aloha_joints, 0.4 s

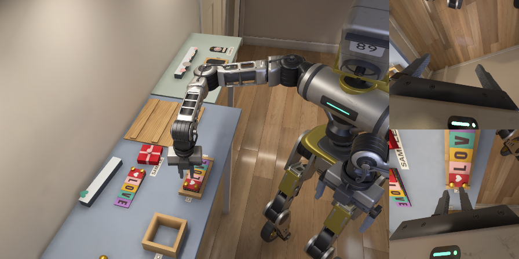R joints 80 48 -82 87 -97 90 169, 499 -264 96, 1 0 -100, -76 65 -1, 24. L joints 116 51 -93 117 113 -98 67, 358 187 268, 0 0 -100, 0 100 0, 110. Torso joints 437. Base. Camera 873 313 952, -43 -59 -68, -78 63 -5
[2.027, 0.896, -1.616, 2.050, 1.970, -1.713, 1.177, 1.00, 1.394, 0.835, -1.427, 1.526, -1.695, 1.572, 2.956, 0.22, 0.437, 0.000, 0.000, 0.000]

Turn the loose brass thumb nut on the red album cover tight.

[2.026, 0.896, -1.616, 2.050, 1.969, -1.713, 1.177, 1.00, 1.418, 0.824, -1.321, 1.579, -1.679, 1.706, 3.008, 0.22, 0.437, 0.000, 0.000, 0.000]
